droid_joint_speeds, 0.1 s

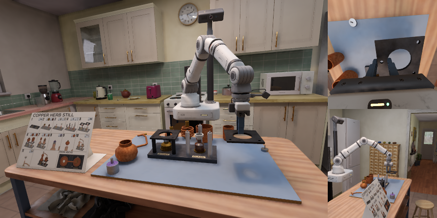R joints -27 46 77 0 56 115, 638 291 156, 0 0 -100, 100 4 0, 29. Torso joints 583. Base. Camera 1360 196 402, -93 -30 -20, -29 95 -7

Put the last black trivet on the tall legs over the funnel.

[0.25, -0.49, 0.64, 0.00, -0.15, -0.25, 0.83, 0.000, 0.000, 0.000, 0.00]
